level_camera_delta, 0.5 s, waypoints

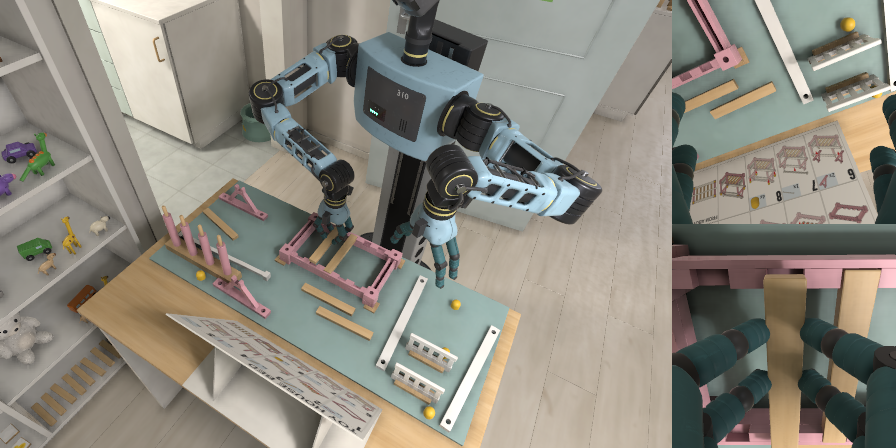R 34 887 766, 0 100 1, 86 1 -50, 15, tips 19 -15 130, 19 16 130, -19 16 131, -19 -15 130. L 209 642 506, 0 100 0, 59 0 -81, 112, tips 19 66 131, 19 -66 131, -19 -66 131, -19 66 131. Base. Camera 961, 4 74 67, 100 -5 0

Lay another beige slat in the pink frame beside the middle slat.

R501506500497499500485t500520490i500467481m500468481r500533481 L499500501500500500500t500500500r500500500 B500499500
